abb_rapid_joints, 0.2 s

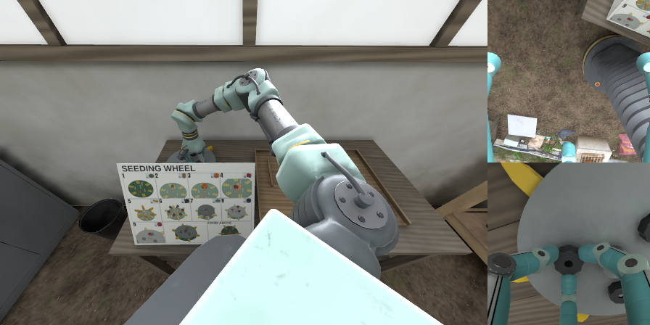R joints 98 39 -125 75 -96 75 -163, 574 -329 900, -1 0 -100, 99 -14 -1, 26, tips 0 -20 146, 18 10 147, -19 11 146. L joints 117 35 -92 91 -114 129 -79, 496 190 1209, 0 0 -100, 0 -100 0, 142, tips 0 82 147, 71 -41 147, -71 -41 147. Torso joints 408. Base. Head -50 46. Camera 79 -62 1444, 44 -53 -72, -77 -64 0
T_ROB_R: MoveAbsJ [98.0,39.5,-124.8,74.9,-95.8,74.8,-163.2], vmax, fine, tool0;
T_ROB_R: g_MoveTo 25.6;
T_ROB_R: Set_thumb [0.0,-20.4,146.0];
T_ROB_R: Set_index [17.6,10.1,146.7];
T_ROB_R: Set_middle [-18.8,10.9,146.2];
T_ROB_L: MoveAbsJ [116.9,35.1,-92.1,90.6,-114.1,128.9,-78.8], vmax, fine, tool0;
T_ROB_L: g_MoveTo 142.1;
T_ROB_L: Set_thumb [0.0,82.0,146.6];
T_ROB_L: Set_index [71.1,-41.1,146.5];
T_ROB_L: Set_middle [-71.1,-41.0,146.5];
Set_torso [408.0];
Set_base [0.0,0.0,0.0];
Set_head [-50.0,46.0];

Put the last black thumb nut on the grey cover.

T_ROB_R: MoveAbsJ [97.0,39.3,-124.7,74.4,-95.8,74.1,-163.1], vmax, fine, tool0;
T_ROB_R: g_MoveTo 10.6;
T_ROB_R: Set_thumb [0.0,-12.3,142.6];
T_ROB_R: Set_index [7.4,4.7,142.3];
T_ROB_R: Set_middle [-8.0,4.7,141.4];
Set_base [0.1,0.0,0.0];
